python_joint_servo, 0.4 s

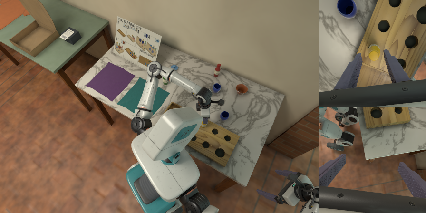R joints 139 69 -116 88 -49 104 -70, 399 -351 220, -4 42 -91, 100 9 0, 128. L joints 122 37 -100 112 -68 83 38, 405 107 139, 12 -8 -99, -58 -82 0, 53. Torso joints 225. Base. Camera -59 -218 1246, 22 43 -87, 83 -55 -6
right.servo_j([2.429, 1.213, -2.016, 1.536, -0.856, 1.818, -1.215])
right.gripper.move(0.128)
left.servo_j([2.133, 0.642, -1.738, 1.958, -1.178, 1.456, 0.666])
left.gripper.move(0.053)
torso.move(0.225)
base.move(0.000, 0.000, 0.000)

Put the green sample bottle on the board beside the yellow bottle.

left.servo_j([2.201, 0.831, -1.743, 1.984, -1.165, 1.571, 0.741])
